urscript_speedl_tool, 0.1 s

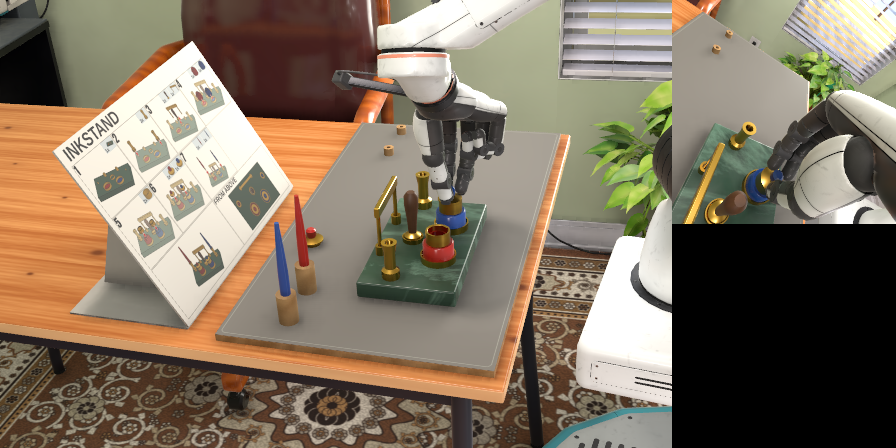R 112 661 1245, 2 100 1, 48 -2 88, 10, tips 20 49 177, 34 82 179, 9 80 178, -14 59 84, -30 58 77. Camera 1513, -4 50 87, 100 8 0

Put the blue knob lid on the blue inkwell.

speedl(in_tool([0.000, 0.000, 0.000, 0.00, 0.00, 0.00]), a=5)
rq_move(214)
set_thumb([0.005, -0.031, 0.000])
set_index([0.000, 0.041, 0.000])
set_middle([0.000, 0.059, 0.000])
set_ring([0.001, -0.010, 0.021])
set_little([0.002, -0.010, 0.022])
